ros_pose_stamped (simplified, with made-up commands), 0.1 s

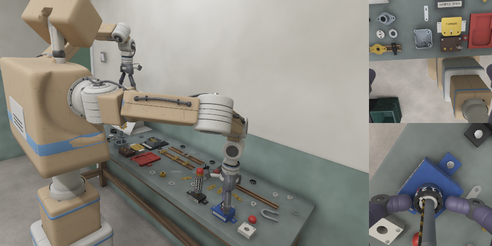R 369 -494 36, 0 0 -100, 79 62 0, 34, tips 0 -26 130, 0 25 131. L 400 204 327, 0 0 -100, 0 -100 0, 126, tips 0 75 146, 0 -74 147. Base. Camera -239 -834 569, 69 65 -32, 70 -71 7
right_pose: {position: {x: 0.3692, y: -0.4939, z: 0.0361}, orientation: {x: -0.438, y: -0.899, z: 0.000, w: 0.000}}
right_gripper: {position: 0.0339}
right_thumb: {thumb_x: 0.0000, thumb_y: -0.0258, thumb_z: 0.1296}
right_index: {index_x: 0.0000, index_y: 0.0247, index_z: 0.1308}
left_pose: {position: {x: 0.4000, y: 0.2044, z: 0.3266}, orientation: {x: -1.000, y: 0.000, z: 0.001, w: 0.001}}
left_gripper: {position: 0.1261}
left_thumb: {thumb_x: 0.0000, thumb_y: 0.0746, thumb_z: 0.1460}
left_index: {index_x: 0.0000, index_y: -0.0740, index_z: 0.1466}
base: {forward: 0.0000, left: 0.0000, turn_left: 0.000}

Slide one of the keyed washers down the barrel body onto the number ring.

right_pose: {position: {x: 0.3692, y: -0.4947, z: 0.0472}, orientation: {x: -0.438, y: -0.899, z: 0.000, w: 0.001}}
right_gripper: {position: 0.0337}
right_thumb: {thumb_x: 0.0000, thumb_y: -0.0257, thumb_z: 0.1296}
right_index: {index_x: 0.0000, index_y: 0.0246, index_z: 0.1307}
left_pose: {position: {x: 0.4000, y: 0.2043, z: 0.3267}, orientation: {x: -1.000, y: 0.000, z: 0.001, w: 0.000}}
base: {forward: 0.0000, left: -0.0002, turn_left: 0.000}
